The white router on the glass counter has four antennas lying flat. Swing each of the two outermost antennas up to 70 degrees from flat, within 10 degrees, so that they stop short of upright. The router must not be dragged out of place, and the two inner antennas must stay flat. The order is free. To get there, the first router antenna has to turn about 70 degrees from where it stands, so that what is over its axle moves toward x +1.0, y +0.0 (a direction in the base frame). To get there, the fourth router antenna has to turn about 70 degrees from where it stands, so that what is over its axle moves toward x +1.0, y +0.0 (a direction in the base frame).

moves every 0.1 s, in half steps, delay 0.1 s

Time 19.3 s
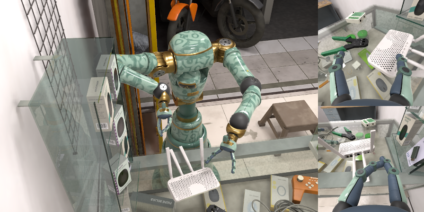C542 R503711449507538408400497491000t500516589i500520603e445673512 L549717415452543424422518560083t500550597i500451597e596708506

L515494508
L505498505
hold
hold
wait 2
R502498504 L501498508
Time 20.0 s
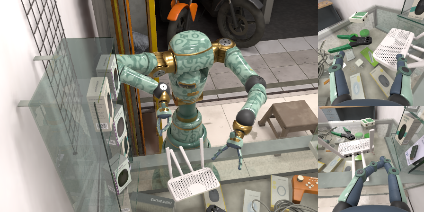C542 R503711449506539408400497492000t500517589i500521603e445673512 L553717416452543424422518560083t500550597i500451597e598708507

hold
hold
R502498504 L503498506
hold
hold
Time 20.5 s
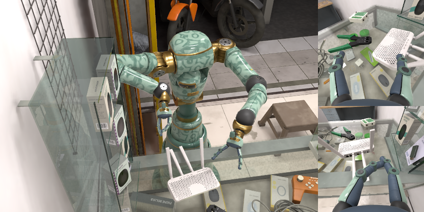C542 R503711449506539408400497492000t500516589i500521603e445673511 L553717417452543424422518560083t500550597i500451597e598708507

hold
hold
hold
hold
hold
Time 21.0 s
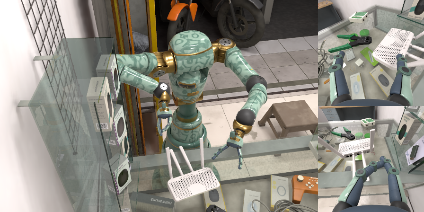C542 R503711449506539408400497492000t500516589i500521603e445673511 L553717417452543424422518560083t500550597i500451597e598708507

hold
hold
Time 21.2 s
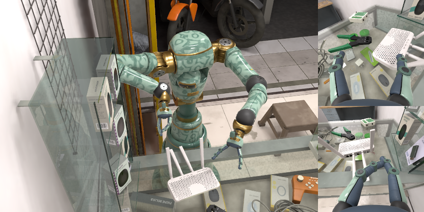C542 R503711449506539408400497492000t500517588i500521603e445673511 L553717417452543424422518560083t500550597i500451597e598708507

hold
Rt500502498
Rt500503498
L500498504
Rt500503497
hold
hold
hold
hold
hold
hold
hold
hold
hold
Rt500502498
Rt500503498
hold
hold
hold
hold
hold
hold
hold
hold
hold
hold
hold
hold
Rt500501498
hold
hold
Rt500502498
hold
hold
hold
hold
hold
hold
hold
hold
hold
hold
hold
Rt500503498
hold
hold
hold
hold
hold
hold
Rt500502498
hold
hold
hold
hold
hold
Rt500503497
hold
Rt500502498
hold
hold
hold
hold
hold
hold
hold
hold
hold
hold
hold
Rt500503497
Rt500503498
hold
hold
hold
hold
hold
hold
hold
hold
Rt500502498
hold
hold
Rt500503497
hold
hold
hold
hold
hold
hold
hold
hold
hold
hold
Rt500502498
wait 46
Rt500503497
done
